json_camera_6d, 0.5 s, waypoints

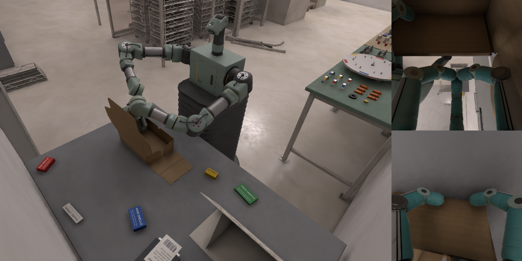R -334 -12 1430, -6 88 47, 95 -9 29, 45, tips 0 -31 133, 26 15 132, -26 15 132. L -385 -57 1334, -50 25 83, -36 81 -46, 3, tips 0 10 132, 8 -5 133, -8 -5 133. Base. Camera 976, 5 -74 -67
{"right": {"position": [-0.334, -0.012, 1.430], "rotation": [-0.294, -0.468, 0.833, 0.954, -0.091, 0.286], "gripper": 0.045, "thumb": [0.000, -0.031, 0.133], "index": [0.026, 0.015, 0.132], "middle": [-0.026, 0.015, 0.132]}, "left": {"position": [-0.385, -0.057, 1.334], "rotation": [0.789, 0.526, 0.317, -0.359, 0.814, -0.456], "gripper": 0.003, "thumb": [0.000, 0.010, 0.132], "index": [0.008, -0.005, 0.133], "middle": [-0.008, -0.005, 0.133]}, "base": [0.000, 0.000, 0.000]}

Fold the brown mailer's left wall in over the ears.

{"right": {"position": [-0.335, -0.023, 1.422], "rotation": [-0.294, -0.468, 0.833, 0.954, -0.090, 0.286], "gripper": 0.045, "thumb": [0.000, -0.030, 0.132], "index": [0.027, 0.016, 0.133], "middle": [-0.026, 0.015, 0.132]}, "left": {"position": [-0.336, -0.041, 1.295], "rotation": [0.801, 0.521, 0.295, -0.353, 0.809, -0.470], "gripper": 0.027, "thumb": [0.000, 0.022, 0.132], "index": [0.020, -0.012, 0.132], "middle": [-0.020, -0.011, 0.133]}, "base": [0.000, 0.000, 0.000]}
